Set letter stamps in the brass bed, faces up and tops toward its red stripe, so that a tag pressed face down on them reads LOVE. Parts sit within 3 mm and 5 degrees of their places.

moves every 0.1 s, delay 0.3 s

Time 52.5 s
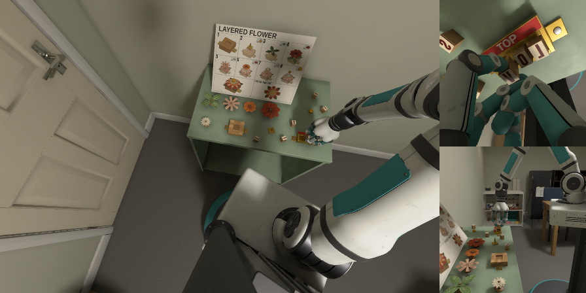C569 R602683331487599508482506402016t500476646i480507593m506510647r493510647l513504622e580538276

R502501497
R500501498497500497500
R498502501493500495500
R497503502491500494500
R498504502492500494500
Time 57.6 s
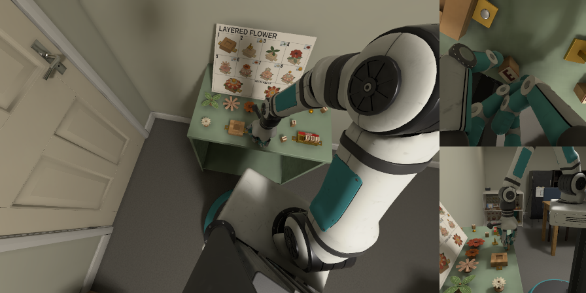C569 R546689332500600500584500445030t500467647i480507593m511515647r489515647l513504622e552537281

Rt500508500m497496500r503496500
hold
Rm497496499
Rm496494497r504495498
Rt500502500m496494497r504494497
Rt500504498r504494497
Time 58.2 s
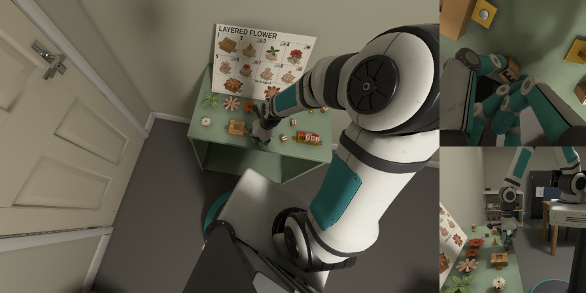C569 R546689332500600500584500445021t500474647i480507593m508512647r491512647l513504622e552538282

Rt500509496m496495498r505494497
Rm495495498
Rt500510495m495495497
Rt500510495r505494496
Rt500509496m495494496
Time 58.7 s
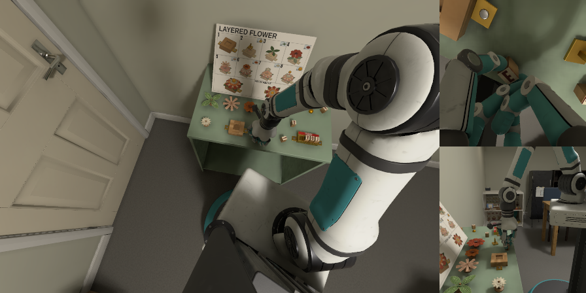C569 R546689332500600500584500445016t500475647i480507593m507509647r493509647l513504622e552538282

hold
R500498499
R500492498
R501483498500499500500
R506474499501494501500
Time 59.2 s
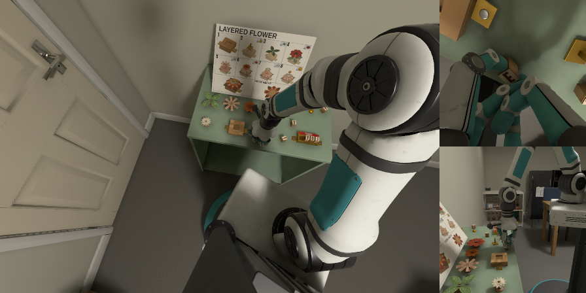C569 R546689332500600500584500445015t500475646i480507593m506509647r493509647l513504622e552538282

R512470500501488501500
R521475501500478502500
R528483502500470502500
R533491503501466502500
R533497502502465502500
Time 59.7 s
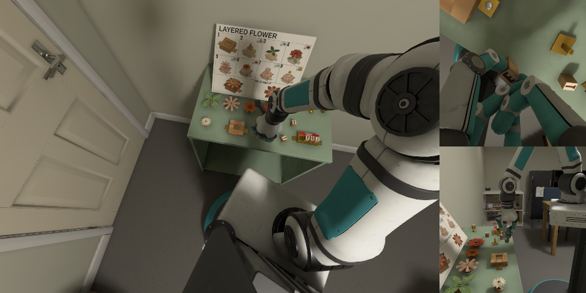C569 R550678333498600501590502457015t500475647i480507593m506509647r493509647l513504622e554533273

R533500501502464503500
R533499502502464503500
R534499502503464502500
R534499502504463502500
R535500501504462502500
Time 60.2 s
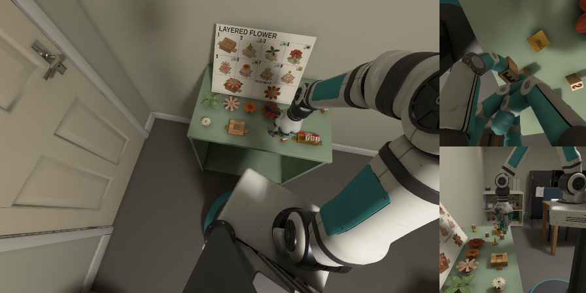C569 R567675334492600500598507520015t500476647i480507593m506509647r493509647l513504622e561532271

R536499502505462502500
R535500502505462502500
R534501502505464502500
R530503501505468502500
R522508500504476501500
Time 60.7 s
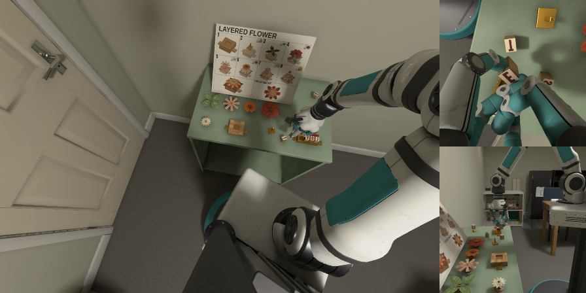C569 R585675336487599501562507578015t500476647i480507593m506509647r493509647l513504622e570534273

R514512500503484500500
R507508500501492500500
hold
hold
hold
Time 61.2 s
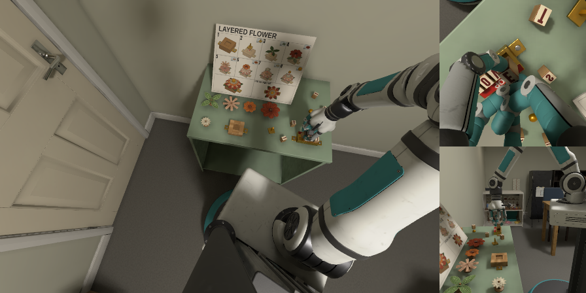C569 R597679337483599501520502598015t500476647i480507593m506509647r493509647l513504622e577538278

hold
R500505500498500500500
R501510501496499500500
R501510501
R500507499499500500500
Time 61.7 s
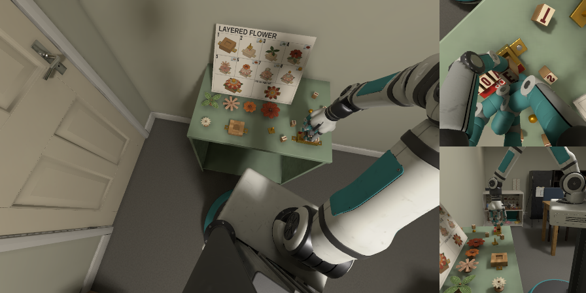C569 R597679337484599500520503598015t500476647i480507593m506509647r493509647l513504622e578539279

R500505498
R500503499
R502501500
R503500500
R501501499503500496500
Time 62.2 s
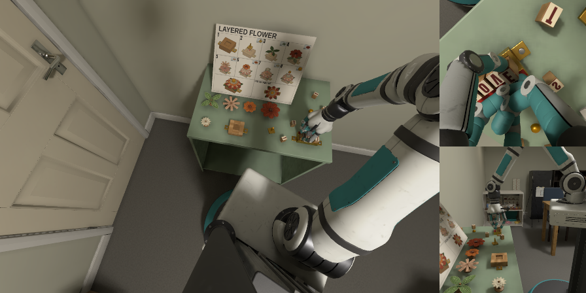C569 R597684337484599496519507598015t500476647i480507593m506509647r493509647l513504622e580542283

R498502498505500493500
R496503497506500491500
R496504497506500491500
R497504497505500492500
R499504498503500495500
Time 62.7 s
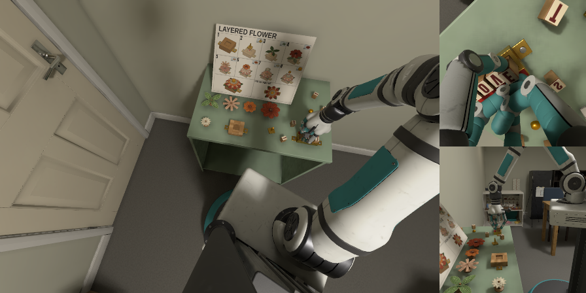C569 R598685338490600501520501598015t500476647i480507593m506509647r493509647l513504622e578541283

R500502498502500497500
hold
R500500499
hold
Rt500494499m503504500r497504500
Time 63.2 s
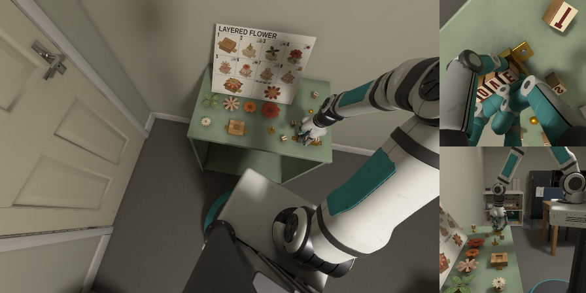C569 R597687337501600508519492598015t500476646i480507593m506509647r494509647l513504622e575539281

Rt500492500
Rt500492499
Rt500493499m503504500r497504500
Rt500500499
Rt500504499r499502500
hold
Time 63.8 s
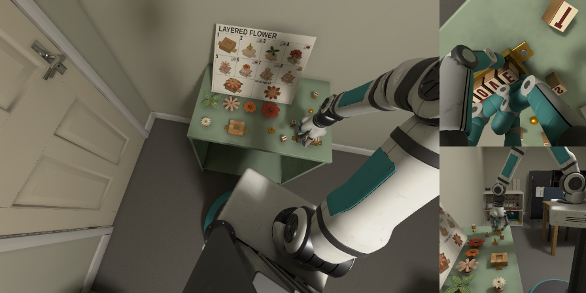C569 R597687337501600507519492598025t500469646i480507593m509512647r491512647l513504622e575539281

Rt500502500
Rt500499502
Rt500497502
hold
hold
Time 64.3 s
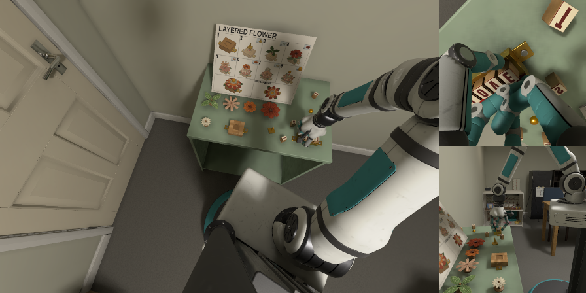C569 R597687337501600507519492598029t500470645i480507593m511515647r489515647l513504622e575539281

R500489499
R500477498
R502468495
R504464490
R508461482
R511460475
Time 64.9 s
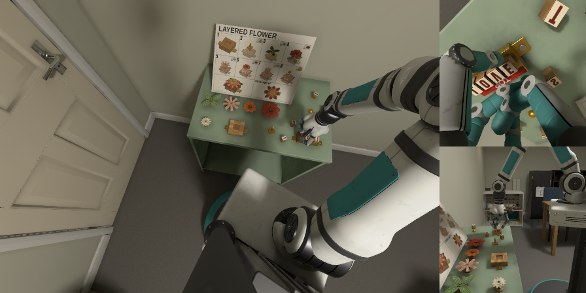C569 R597681337501600508519492598030t500467647i480507593m511515647r489515647l513504622e573537277

R514463470
R514469467
R512477471
R510484478
R506492488
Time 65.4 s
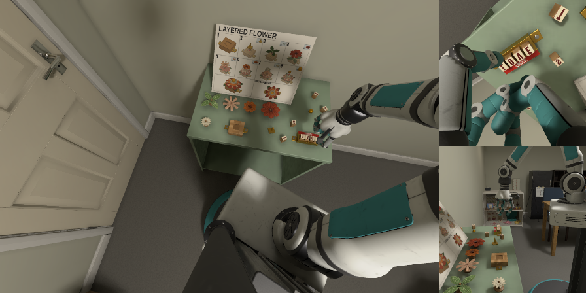C569 R602661325501600508519492598030t500467647i480507593m511515647r490515647l513504622e567529258

R502497496
hold
hold
hold
hold
